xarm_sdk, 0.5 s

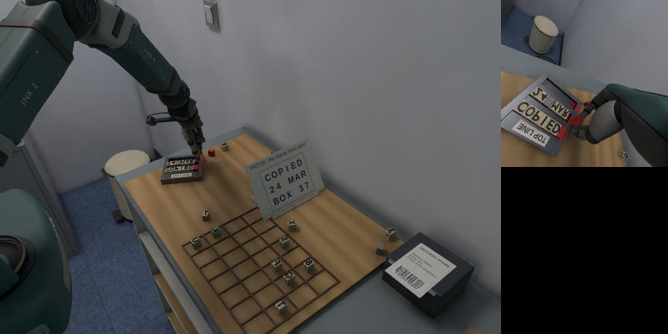R 558 370 73, -1 -24 -97, 61 76 -20, 8, tips 15 31 124, 15 63 125, 6 43 72. Base. Camera 207 -482 655, 43 69 -58, 82 -57 -6
arm.set_servo_cartesian([558.3, 369.6, 73.2, -168.4, 8.2, 142.8])
arm.set_gripper_position(68)
arm.move_thumb(15.3, 30.7, 124.2)
arm.move_index(15.2, 63.3, 125.2)
arm.move_middle(6.1, 43.3, 72.1)
base.move(0.0, 0.0, 0.0)

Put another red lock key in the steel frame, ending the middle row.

arm.set_servo_cartesian([559.9, 378.3, 70.9, -168.0, 8.0, 143.7])
arm.set_gripper_position(42)
arm.move_thumb(15.4, 32.7, 123.7)
arm.move_index(15.3, 61.6, 124.7)
arm.move_middle(6.0, 43.2, 71.9)
